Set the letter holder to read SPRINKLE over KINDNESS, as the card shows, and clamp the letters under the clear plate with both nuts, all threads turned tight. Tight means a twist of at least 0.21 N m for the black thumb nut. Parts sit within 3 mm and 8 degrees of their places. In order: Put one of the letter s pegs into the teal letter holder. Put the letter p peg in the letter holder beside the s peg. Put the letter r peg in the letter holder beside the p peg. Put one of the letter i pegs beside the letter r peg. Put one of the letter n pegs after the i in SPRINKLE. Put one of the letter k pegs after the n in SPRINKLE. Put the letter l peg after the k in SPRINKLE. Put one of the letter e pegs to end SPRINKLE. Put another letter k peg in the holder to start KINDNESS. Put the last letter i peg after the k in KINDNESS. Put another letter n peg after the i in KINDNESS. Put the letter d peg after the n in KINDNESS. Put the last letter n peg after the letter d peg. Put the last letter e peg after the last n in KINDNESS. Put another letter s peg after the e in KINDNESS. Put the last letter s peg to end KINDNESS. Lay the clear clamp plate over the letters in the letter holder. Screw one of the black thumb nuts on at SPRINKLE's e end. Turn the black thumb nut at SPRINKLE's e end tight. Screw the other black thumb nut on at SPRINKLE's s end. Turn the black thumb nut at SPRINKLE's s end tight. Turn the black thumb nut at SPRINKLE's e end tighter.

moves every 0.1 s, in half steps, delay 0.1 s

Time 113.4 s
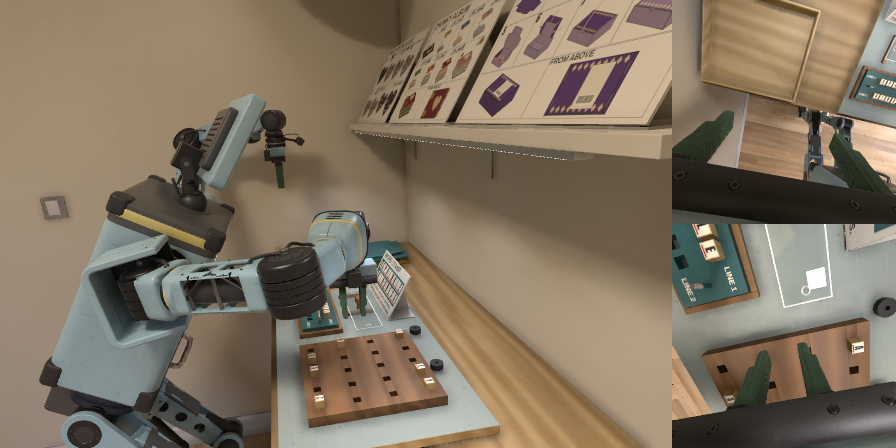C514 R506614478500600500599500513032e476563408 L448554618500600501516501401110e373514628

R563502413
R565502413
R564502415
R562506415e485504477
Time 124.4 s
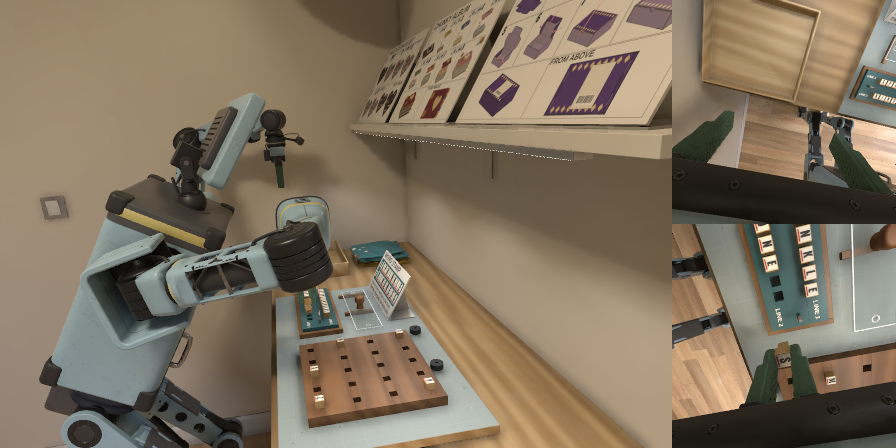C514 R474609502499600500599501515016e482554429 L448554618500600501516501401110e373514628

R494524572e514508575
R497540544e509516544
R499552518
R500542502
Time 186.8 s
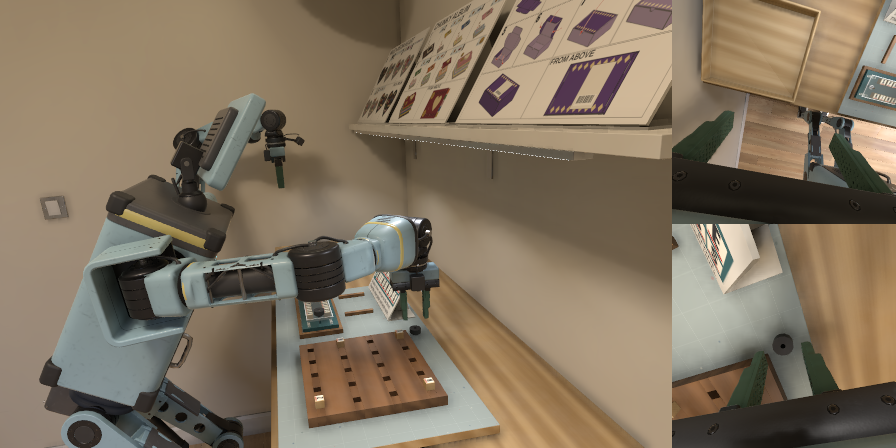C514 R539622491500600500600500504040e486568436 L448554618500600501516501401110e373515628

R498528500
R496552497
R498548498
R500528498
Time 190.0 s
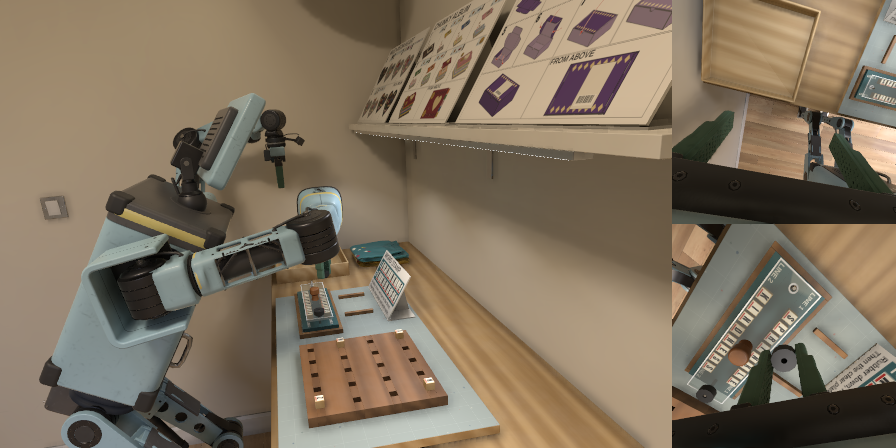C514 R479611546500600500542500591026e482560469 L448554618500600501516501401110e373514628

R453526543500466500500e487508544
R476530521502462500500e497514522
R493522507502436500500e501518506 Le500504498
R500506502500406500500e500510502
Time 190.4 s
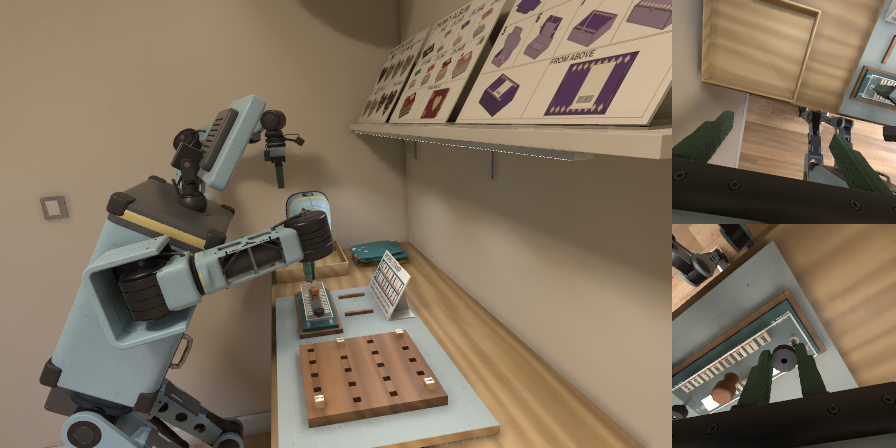C514 R472616552500600500507500600026e481563476 L448554618500600501516501401110e374515628

R500498500500394500500 Le500494502
R500500500502392500500
R500504498500390500500e503510496
R502498500500390500500
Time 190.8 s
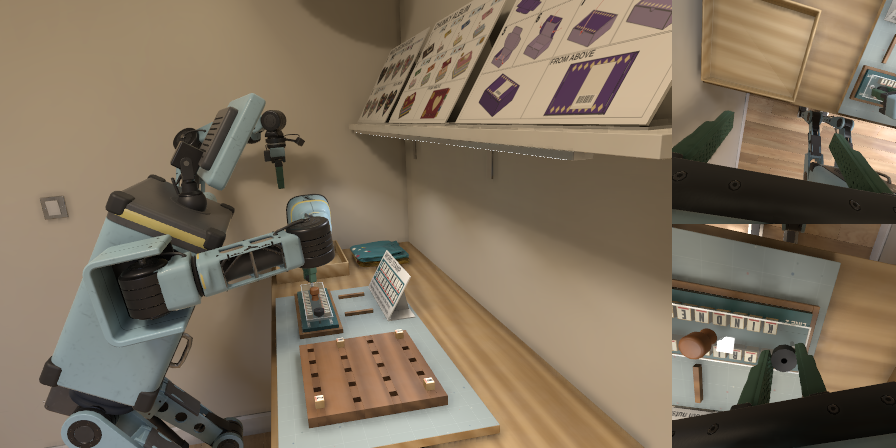C514 R473616552500600500432500573026e481565476 L448554618500600501516501401110e373515628

R500500500500392500500
R500500500500400500500e500504500
R500500500500438500500
R500500500500478500500
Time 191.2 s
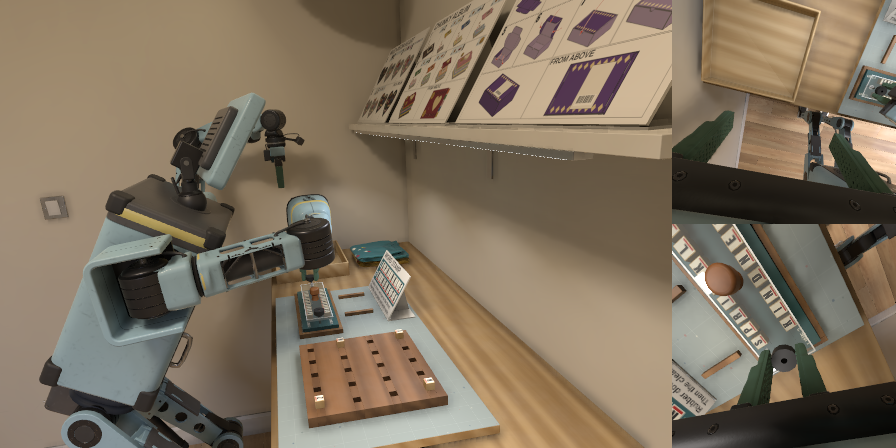C514 R473616552500600500401500514026e481566476 L448554618500600501516501401110e373514629

hold
hold
R500500510500488500500
R501502520500480500500
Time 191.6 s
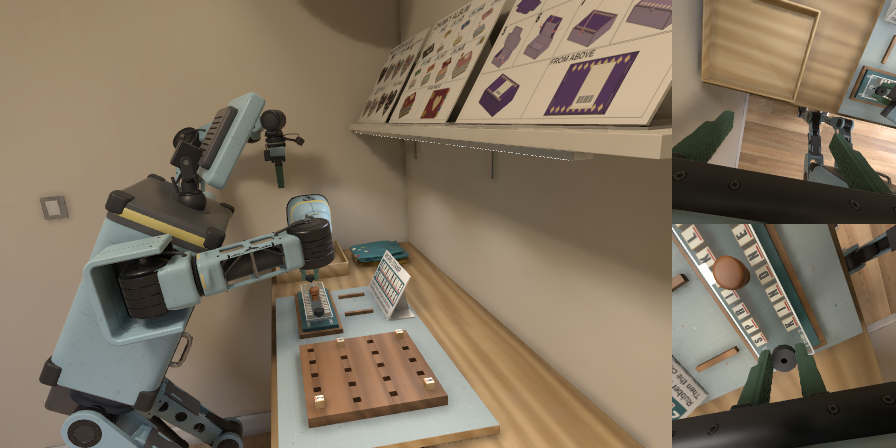C514 R473616553500600500400500508026e481566477 L448554618500600501516501401110e373514629

R501504516500486500500
R501504506
R500506500
R500508500
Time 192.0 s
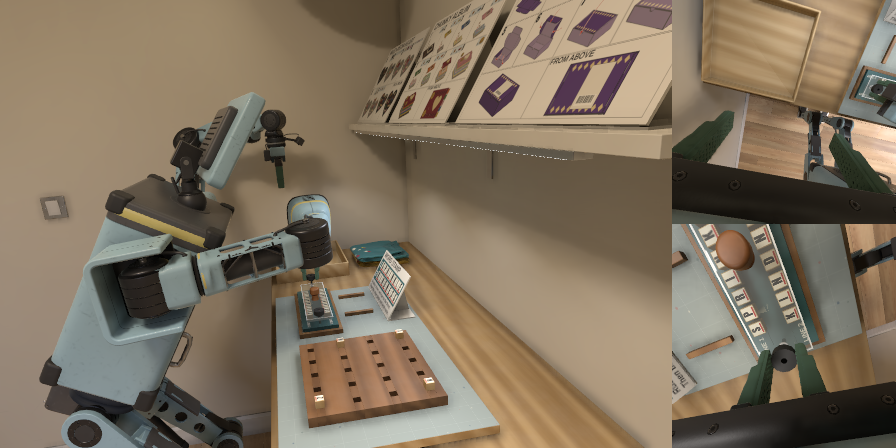C514 R473617555500600500400500502026e480567479 L448554618500600501516501401110e373514629

R500510500
R500512500
R500514500
R500512500500506500500
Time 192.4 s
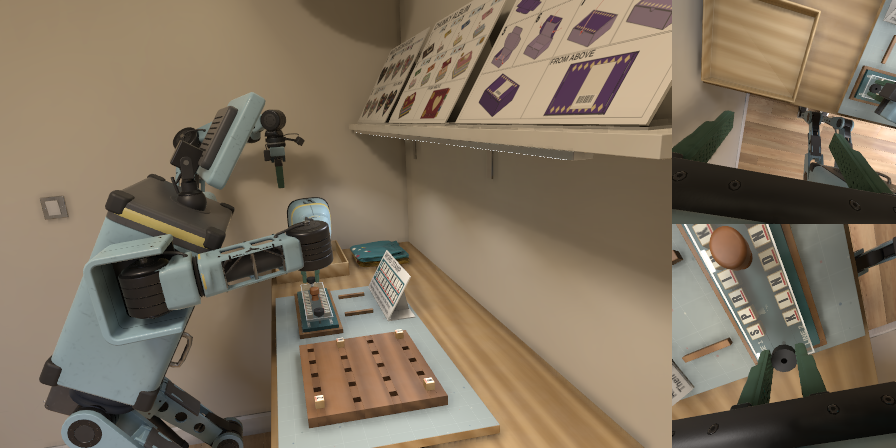C514 R473620555500600500400500502026e480569479 L448554618500600501516501401110e373514629

R500506500500546500500
R500504500500588500500e500494498
R500504500500606500500
R500504500500610500500
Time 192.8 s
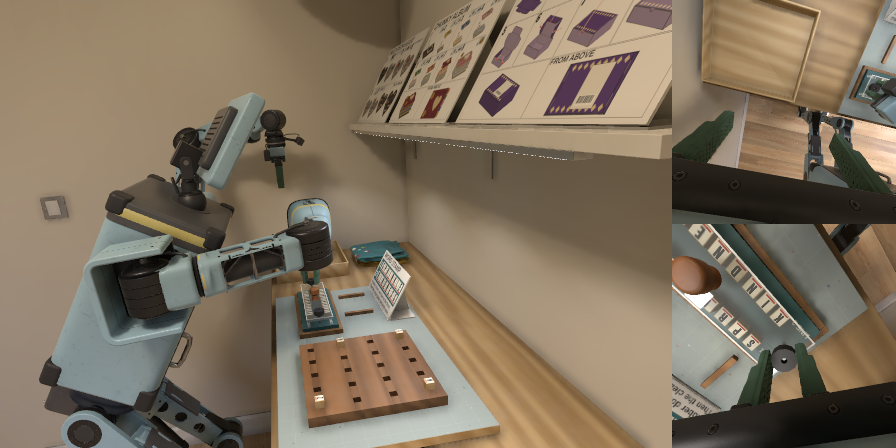C514 R473620555500600500416500554026e480568479 L448554618500600501516501401110e373514629

R500506500500610500500e500496498
R500506500500610500500
R500506500500610500500
R500506500500610500500e500496498
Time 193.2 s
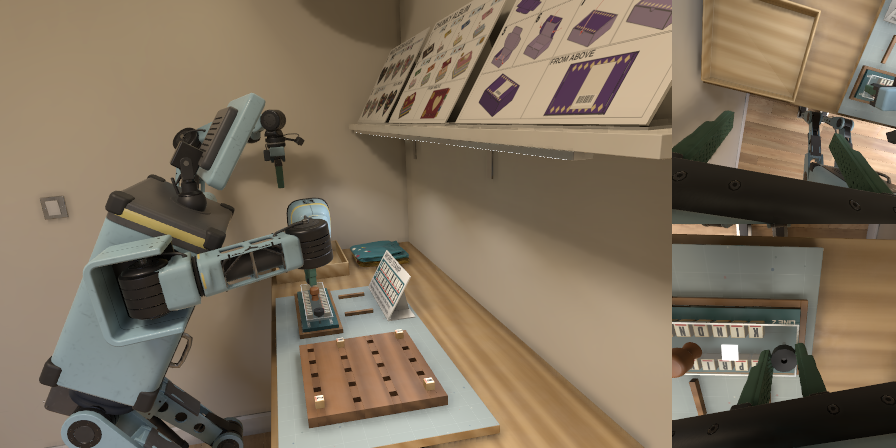C514 R473620555500600500472500596026e480567479 L448554618500600501516501401110e373514628

R500506498500610500500
R502506498498612502500e498490500
R502506498498612502500
R502506498500610500500
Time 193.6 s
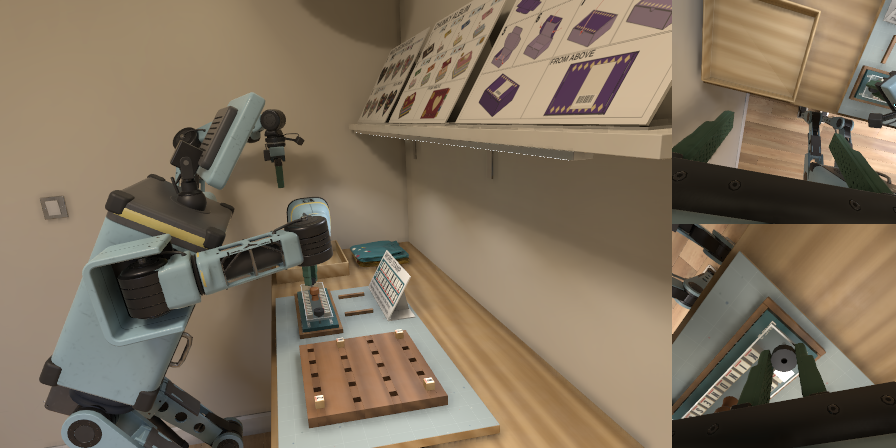C514 R473620556500600500561500579026e480565479 L448554618501600501516501401110e373514629

R502506498498610500500e500496502
R500506498498612502500
R501506496498612500500e498488502
R501506496498610500500
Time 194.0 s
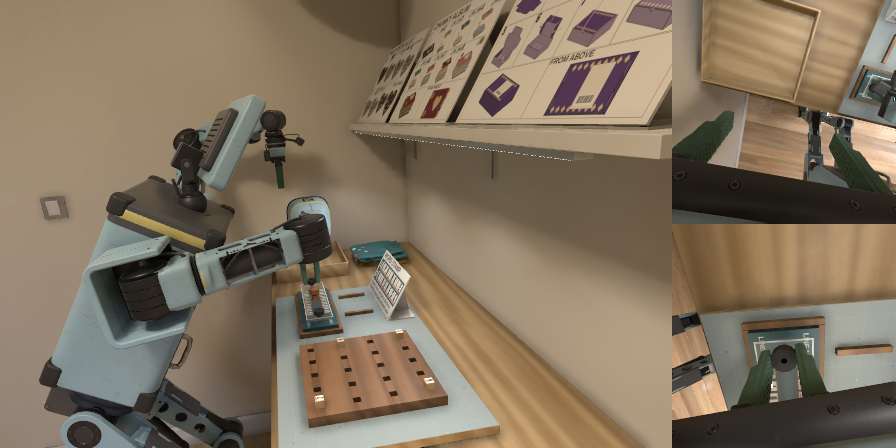C514 R473620556500600501598500518026e480564479 L448554618500600501516501401110e374515628

R501506496500610502500
R501506496500610502500e500492500
R501506496498610502500
R501506496498610502500
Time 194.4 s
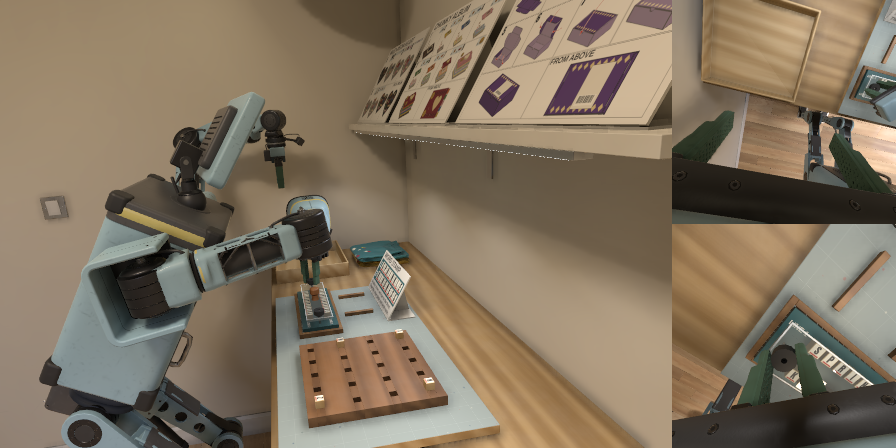C514 R473620556500600501573500432026e479561479 L448554618500600501516501401110e373514629

R501506496498612502500e496486501
R501506496498612502500
R501506496498610500500
R501506496498610500500e496484497
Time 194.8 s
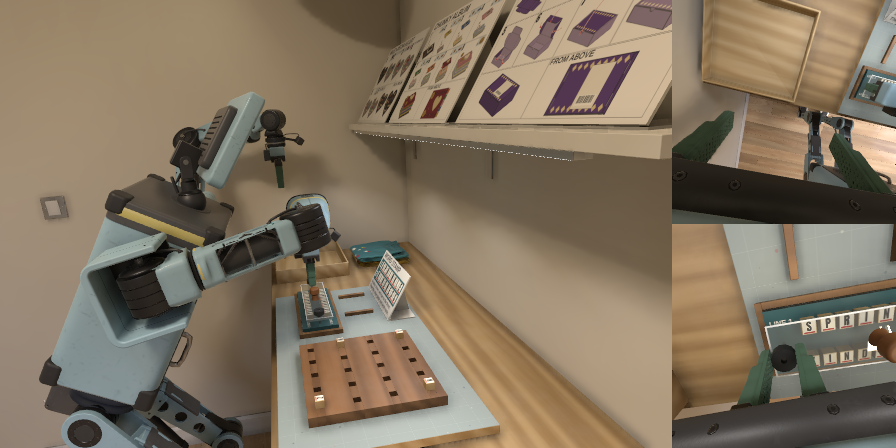C514 R473620555500600500509500400026e479559479 L448554618500600501516501401110e373514629

R499506496500610500500
R499506496498610500500
R501506496498610502500e493482503
R501506496498604500500
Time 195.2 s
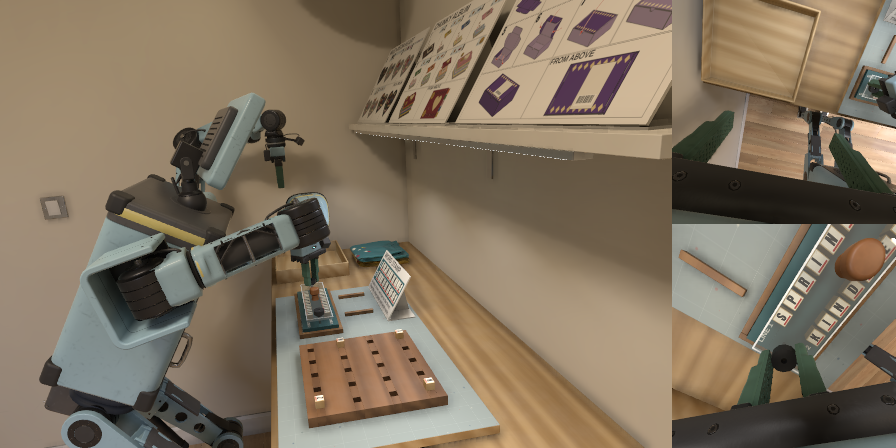C514 R473620555500600501425500433026e477554479 L448554618500600501516501401110e373515628

R500506498498566500500
hold
hold
hold
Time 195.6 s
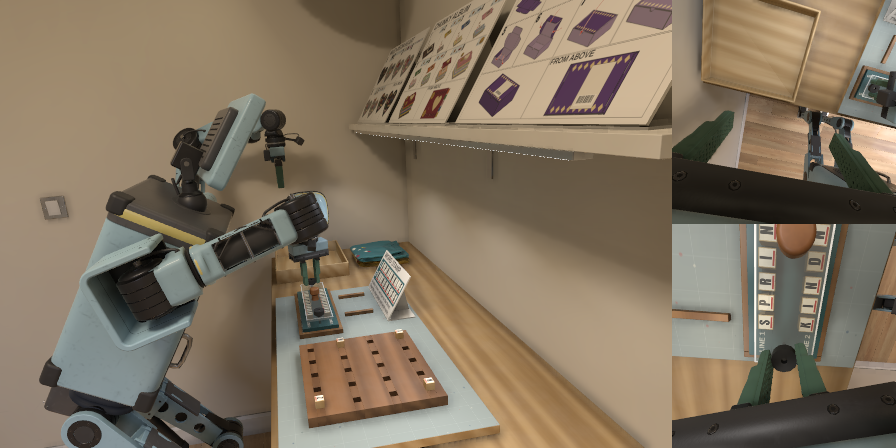C514 R473620555500600501410500457026e477553480 L448554618500600501516501401110e373515628

R500506498498502500510
R500506498498502500508
hold
hold
hold
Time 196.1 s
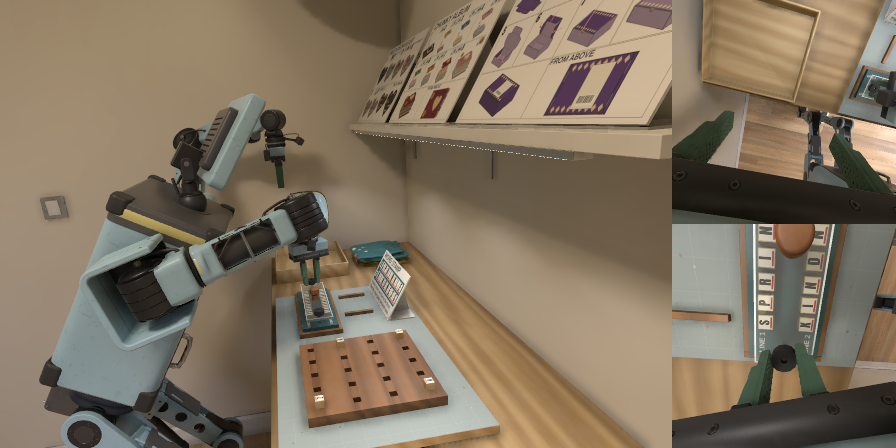C514 R473621555500600500409500458034e477553480 L448554618500600501516501401110e373515628

hold
R500498500500492500500
R500498500500454500500
R500500500500414500500
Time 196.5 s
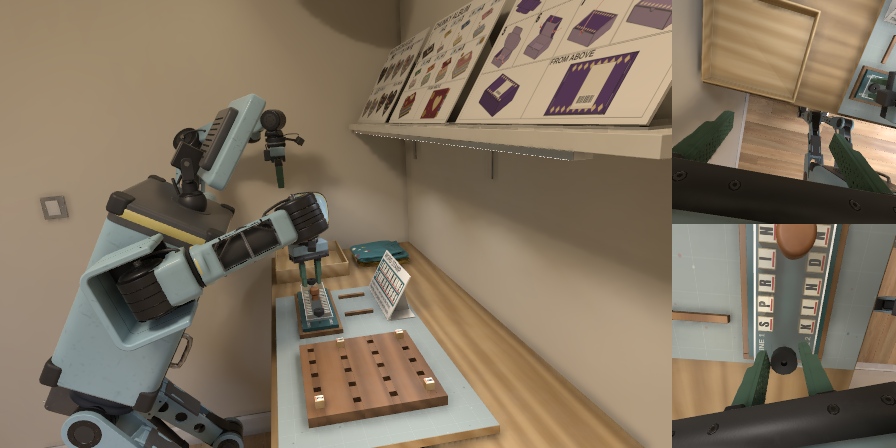C514 R473621555500600500413500452034e477554480 L448554618500600501516501401110e373515628

R500500500500396500500e505514497
R500500500500392502500
R500500500500392500500
R502500502502392500500e504514501
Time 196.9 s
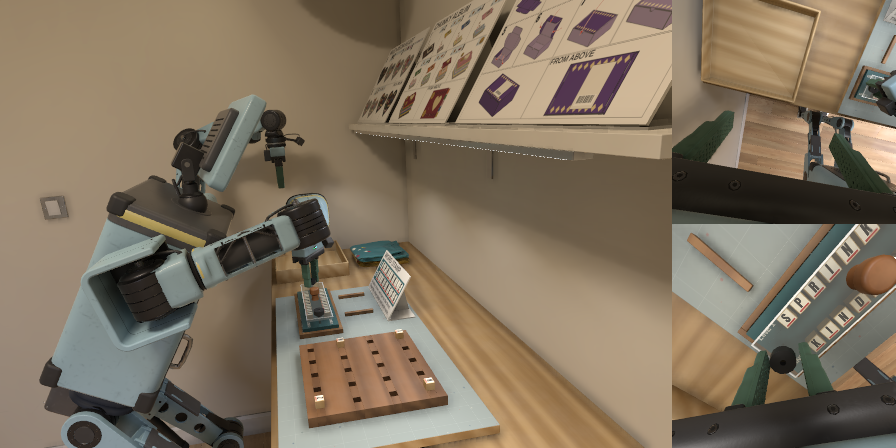C514 R473621555500600500472500404034e478558479 L448554618500600501516501401110e373515628

R500500500500392500500
R500498500500392500500
R500500500500392500500e504514501
R502500500500392500500
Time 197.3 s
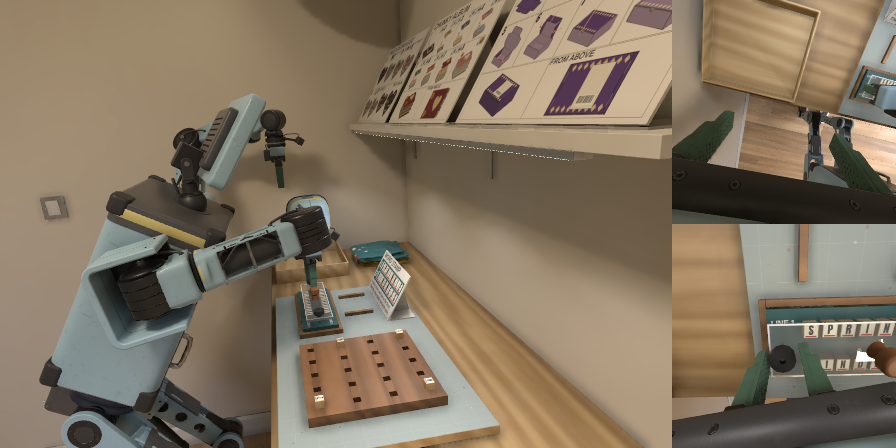C514 R473621555500600500552500414034e479561479 L448554618500600501516501401110e373515628

R500500502500392500500e502506502
R498502502500392500500
R498500500500392500500
R500498500500392500500e500506500
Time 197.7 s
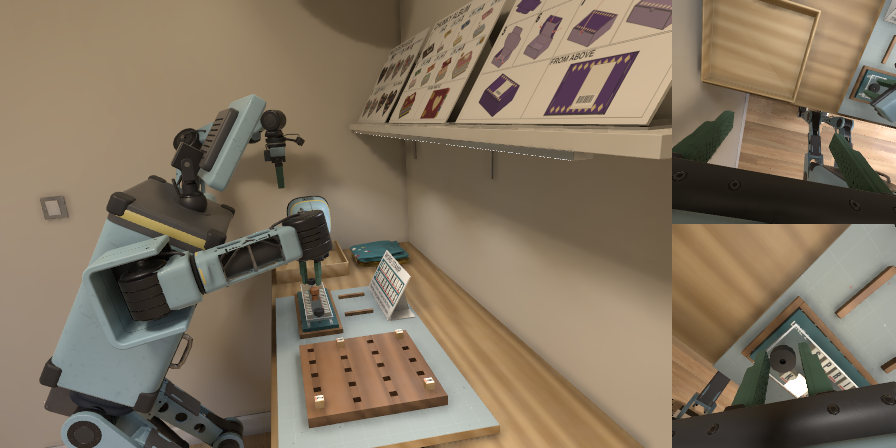C514 R473621555500600500598500480034e479564479 L448554618500600501516501401110e373515628

R500498500500392500500 Le500496500
R500500500500392500500e502510498
R498504500500392500500 Le502506498
R500494502502394498500
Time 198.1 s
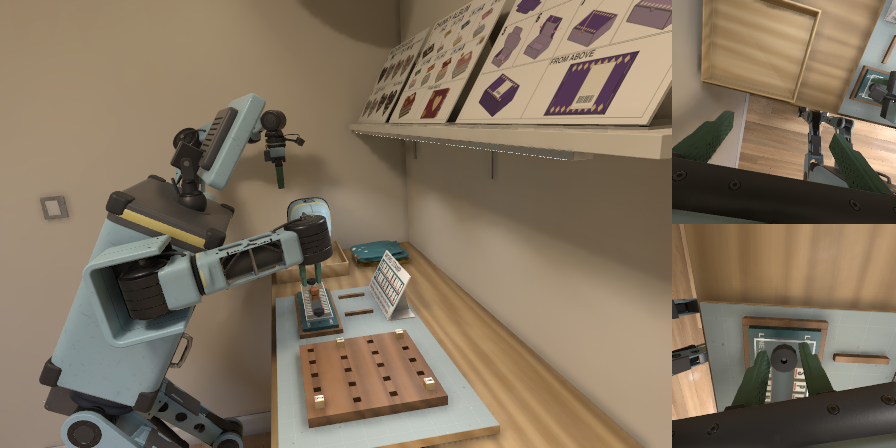C514 R473621555500600500581500558034e480565479 L448555618500600500516500401110e374515628

R500500500500394500500
R500504498500392500500
R500500500500392500500e500502500
R500500500500392500500
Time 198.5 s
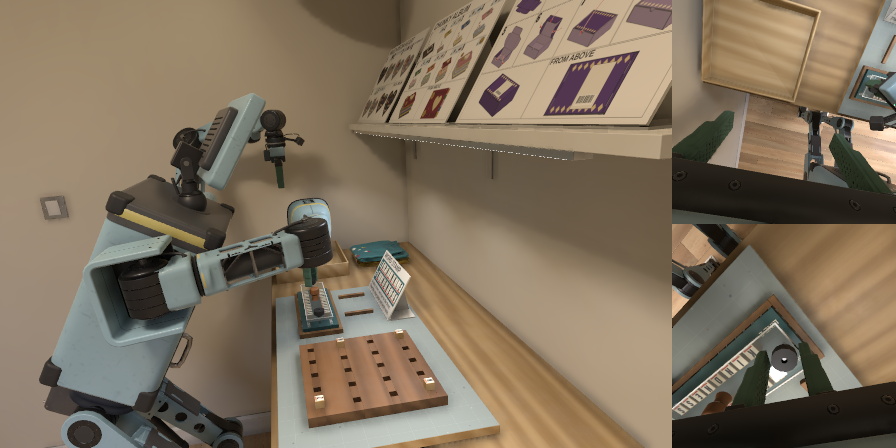C514 R473621555500600500513500599034e480567479 L448554618500600501516501401110e373514628

R500498500500392500500
R500500500500392500500
R500500500502392500500e502504498
R500500500502392500500
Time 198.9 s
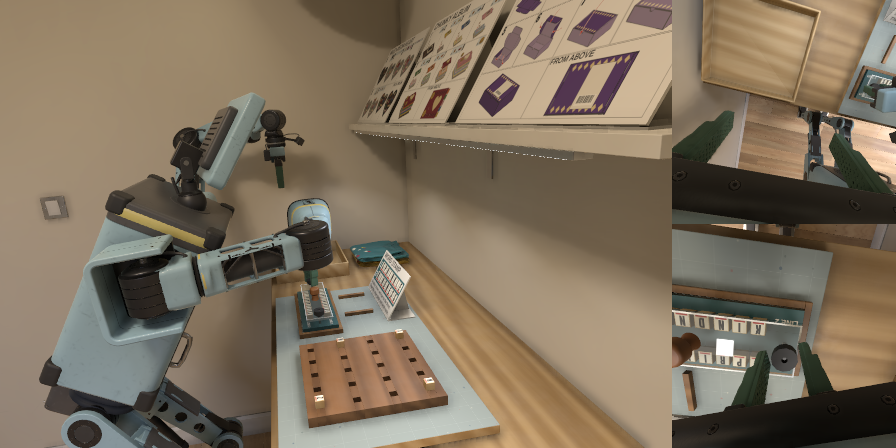C514 R473620555500600500436500577034e480568479 L448554618500600501516501401110e373515628

R500498498500392500500e500502500
R500498500500400500500
R500502500500438500500
R500502500500478500500
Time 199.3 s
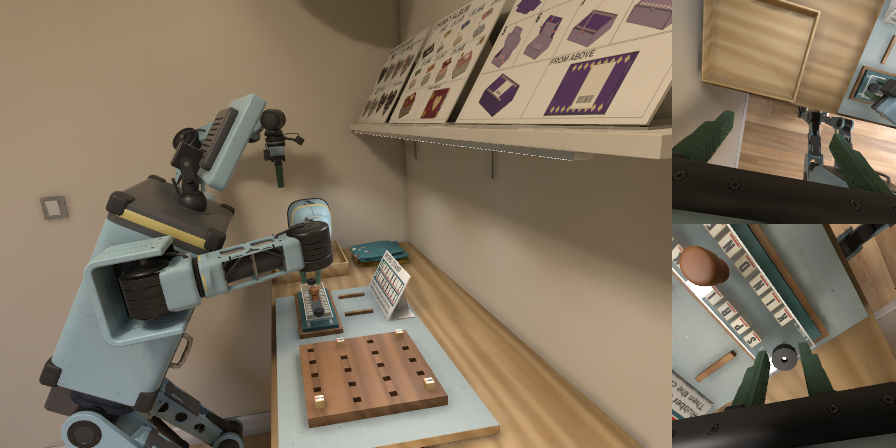C514 R473620555500600500401500512034e480569479 L448554618500600501516501401110e373515628

hold
R500500500500502500488
R500500500
hold
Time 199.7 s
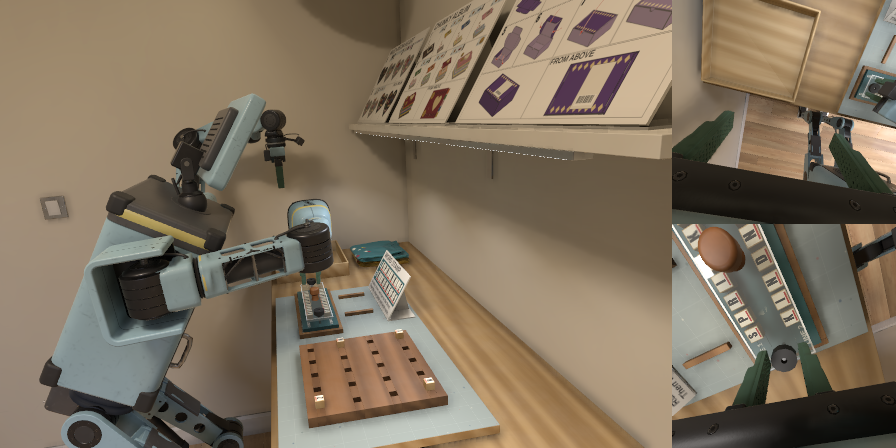C514 R473620555500600500400500509027e480569479 L448554618500600501516501401110e373515628

hold
R500500500500508500494
R500500500500546500500
R500500500500586500500e500494498
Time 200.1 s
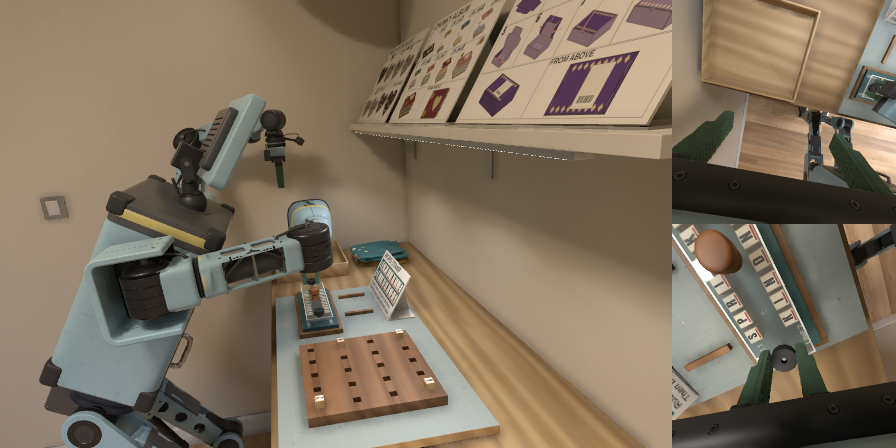C514 R473620555500600500403500524027e480569479 L448554618500600501516501401110e373515628

R500500500500604500500
R500500500500608500500e500492500
R502500500500610500500
R502500500500610500500e500494500
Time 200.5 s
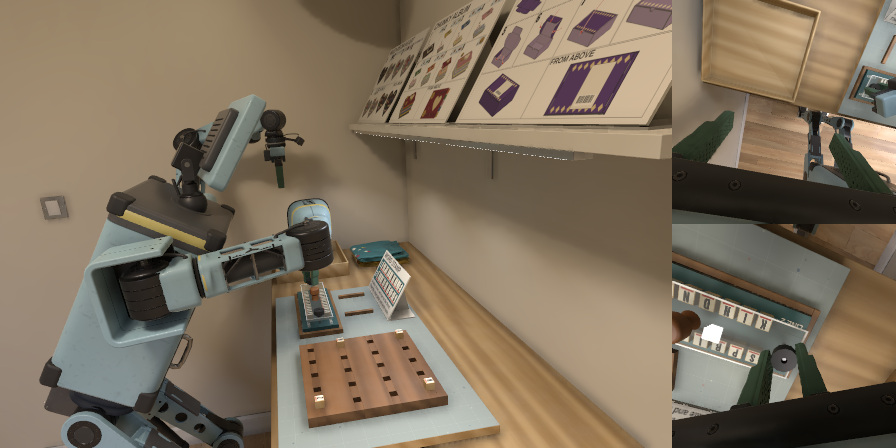C514 R473620555500600500441500581027e480568479 L448554618500600501516501401110e373515628

R502500498498610500500
R502500498498610500500e498490500
R502500498500610500500
R502500498500610500500e498488500
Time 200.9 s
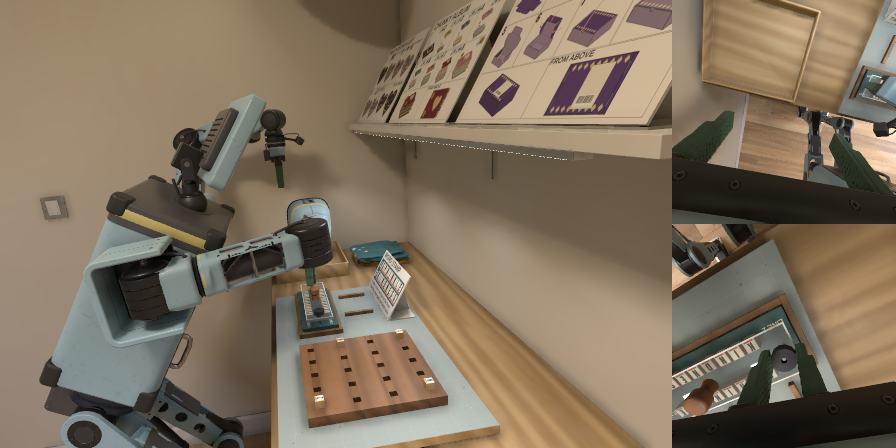C514 R473620555500600501531499595027e480566479 L448554618500600501516501401110e373514628

R500500498498608500500 Le502502500
R500500498498608500500e498490500
R500500498498610502500 Le500506498
R500500498500610502500e500490500
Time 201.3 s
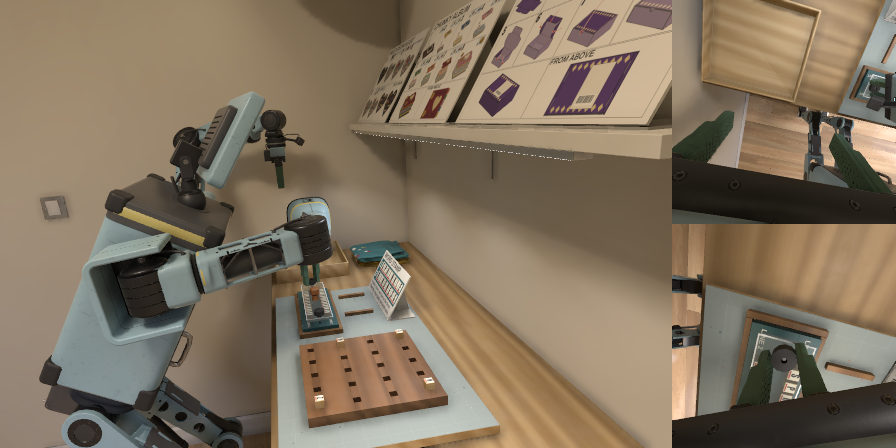C514 R473620555500600500591500541027e480565479 L448554618500600501516501401110e373514628

R499500496498610500500
R499500496498608500500
R499500496498608502500e498484500
R499500496498610502500
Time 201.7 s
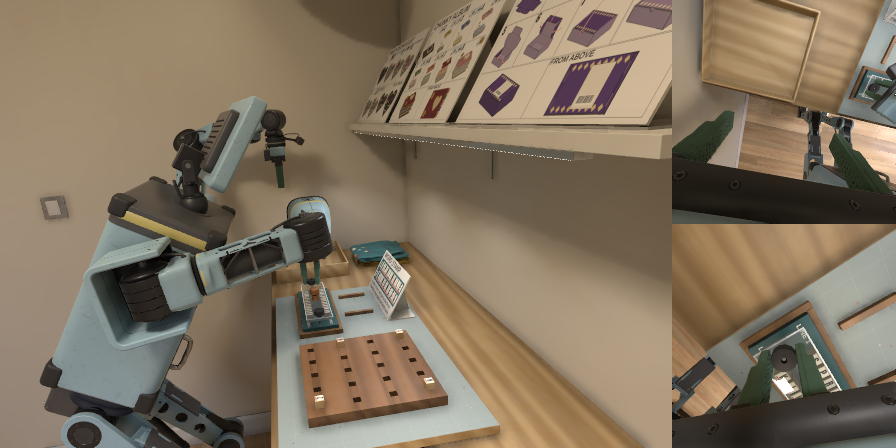C514 R473620555500600500592500460027e479562479 L448554618500600501516501401110e373515628

R498500498498610500500
R498500498500608500500e498488500
R498500498500608502500
R498500498498610502500e496484501
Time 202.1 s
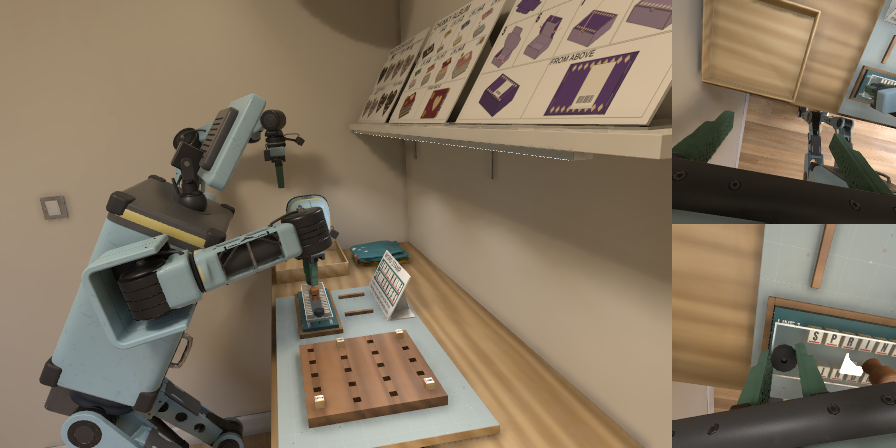C514 R473620555500600500533500405027e479560479 L448554618500600501516501401110e373514628

R498500498500610500500
R498502498500608500500
R498502498498608500500e493480503
R498502498498610500500
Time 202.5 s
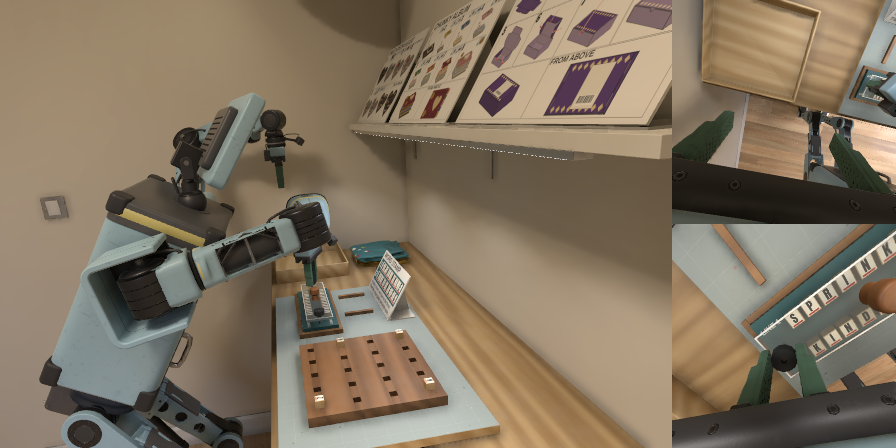C514 R473620555500600500461501408027e478558479 L448554618500600501516501401110e373514628

R498502498500610502500
R498502500500600502500e493482505
R498502500498562500500
R498502500498522500500
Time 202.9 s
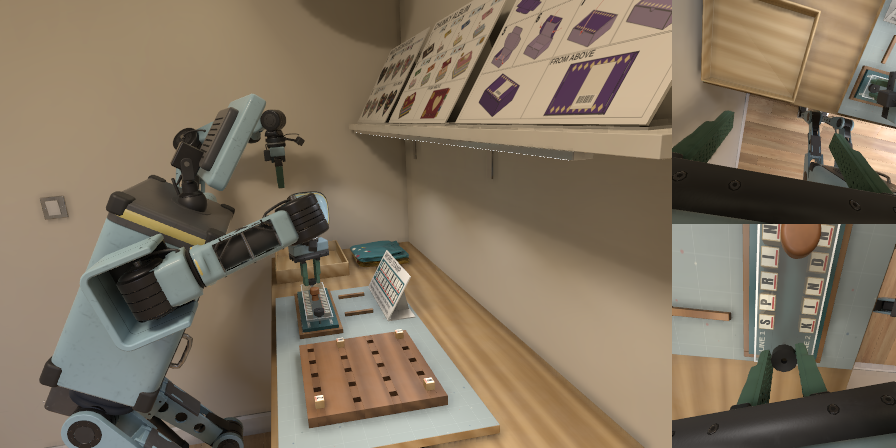C514 R473620555500600501408500460027e477553479 L448554618500600501516501401110e373515628

hold
hold
R500500500500498500510
R500500500500498500507
